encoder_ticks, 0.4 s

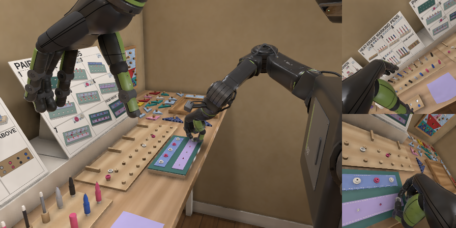R joints 112 56 -118 131 -121 89 -66, 423 -267 21, 0 0 -100, 78 -63 0, 2, tips 17 33 107, 19 57 107, 6 44 67, -10 42 60, -21 40 55. L joints -4 133 33 103 119 -70 34, 423 285 327, 0 0 -100, -100 0 0, 96, tips 15 12 123, 21 -106 124, 4 -106 125, -13 -107 122, -28 -104 102. Torso joints 332. Base. Camera 214 566 435, 31 -89 -34, -94 -33 0
3323,2690,702,3533,666,3064,1301,2,17,33,107,19,57,107,6,44,67,-10,42,60,-21,40,55,2006,3565,2428,3218,3402,1257,2440,96,15,12,123,21,-106,124,4,-106,125,-13,-107,122,-28,-104,102,332,0,0,2048

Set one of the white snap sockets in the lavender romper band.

3316,2692,698,3532,657,3060,1302,0,18,35,105,19,54,106,6,44,67,-10,42,60,-21,40,54,2005,3566,2428,3218,3403,1257,2440,96,15,12,123,21,-106,124,4,-106,125,-13,-107,122,-28,-104,102,332,0,0,2048
